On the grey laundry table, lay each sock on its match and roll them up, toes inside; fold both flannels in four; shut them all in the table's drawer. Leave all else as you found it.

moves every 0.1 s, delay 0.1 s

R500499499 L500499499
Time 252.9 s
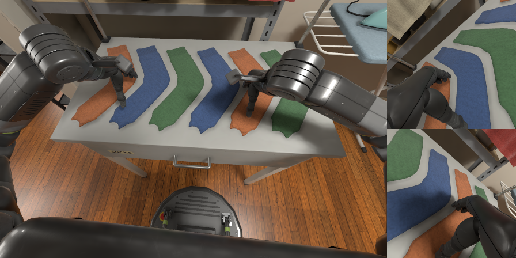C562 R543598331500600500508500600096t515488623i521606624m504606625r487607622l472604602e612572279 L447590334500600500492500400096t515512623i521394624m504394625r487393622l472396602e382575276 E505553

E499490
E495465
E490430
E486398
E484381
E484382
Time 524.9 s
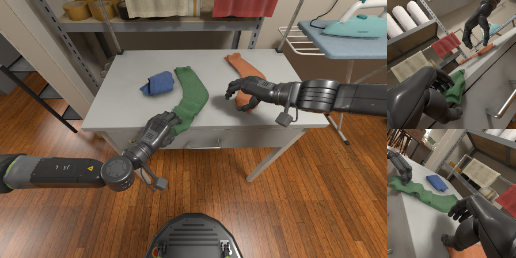C554 R535592345465589529432455557041t515519625i521574625m504575625r487575622l473577609e624530272 L484607325534572561465570437050t515485624i521421625m504421625r487420622l473418610e382572273 E500546

L500500499502500499500
L500500499505500497500
L501501499507500496500
L501502499507500496500
L501502500507500496500
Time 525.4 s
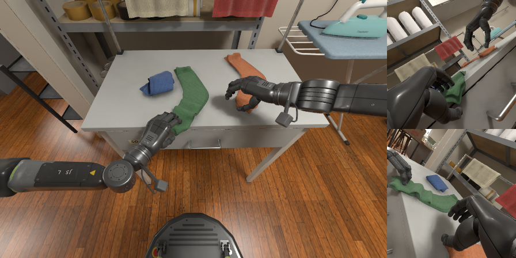C554 R535592345465589529432455557041t515519625i521574625m504575625r487575622l473577609e624530272 L484607326536566565468575442050t515485624i521421625m504421625r487420622l473418610e382574271 E500546

L501501500506500496500e503507499
L501501501505500497500
L502500502
L503499504
L504498504
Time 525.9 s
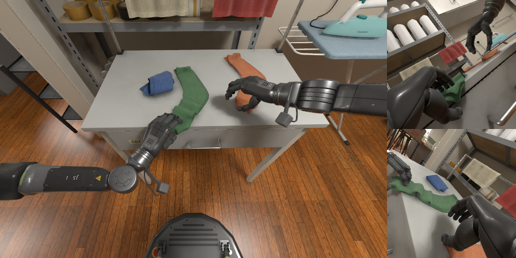C554 R535592345465589529432455557041t515519625i521574625m504575625r487575622l473577609e624530272 L485608327539559570471580448050t515485624i521421625m504421625r487420622l473418610e383578271 E500546

L503498504501500500500
L502499503
L501499502
L501499500
hold
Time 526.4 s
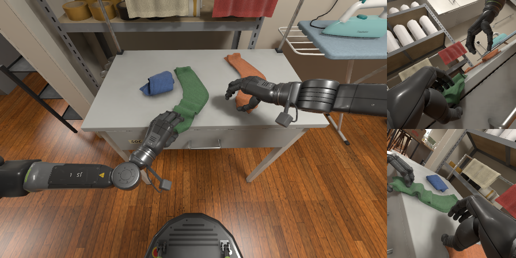C554 R535592345465589529432455557041t515519625i521574625m504575625r487575622l473577609e624530272 L486608329539559571471581449050t515485624i521421625m504421625r487420622l473418610e384578272 E500546

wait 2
L502499500
L504498500
L505497500
L504496500
L503496499
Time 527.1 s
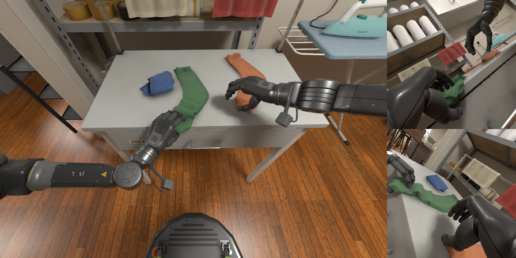C554 R535592345465589529432455557041t515519625i521574625m504575625r487575622l473577609e624530272 L488607329539559571471581449050t515485624i521421625m504421625r487420622l473418610e385579273 E500546

L501496497
L500495494
L499494493
L499494493
L499494493499500500500
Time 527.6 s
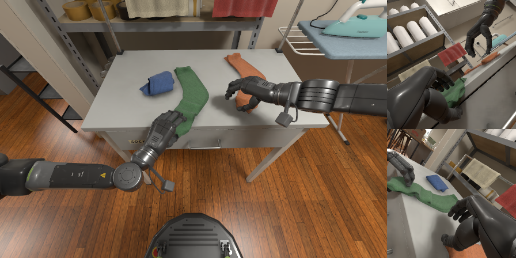C554 R535592345465589529432455557041t515519625i521574625m504575625r487575622l473577609e624530272 L489605327539559571471581449050t515485624i521421625m504421625r487420622l473418610e386579273 E500546

L500494494
L500493495499500501500
L500493497499500501500
L500493497e499493504
L500493498499500500500
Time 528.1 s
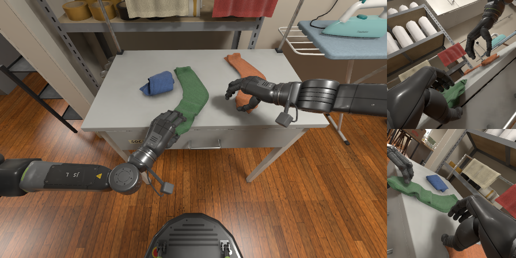C554 R535592345465589529432455557041t515519625i521574625m504575625r487575622l473577609e624530272 L488603325538561570470580447050t515485624i521421625m504421625r487420622l473418610e385578273 E500546

L500494498
hold
hold
hold
L500498501499500501500t500497500i500503500m500502500r500503500l500501500
L501497502498500501500t500495500i500505500m500504500r500505500l500503500
